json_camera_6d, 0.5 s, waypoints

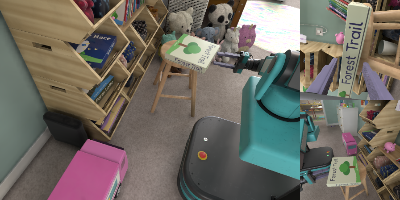R 410 -254 1212, -97 -20 9, -7 68 73, 58. Camera 1157, 7 -68 -73
{"arm": {"position": [0.410, -0.254, 1.212], "rotation": [0.211, -0.706, 0.676, -0.070, 0.679, 0.731], "gripper": 0.058}}

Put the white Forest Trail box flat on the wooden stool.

{"arm": {"position": [0.394, -0.257, 1.173], "rotation": [0.209, -0.707, 0.676, -0.070, 0.678, 0.732], "gripper": 0.058}}
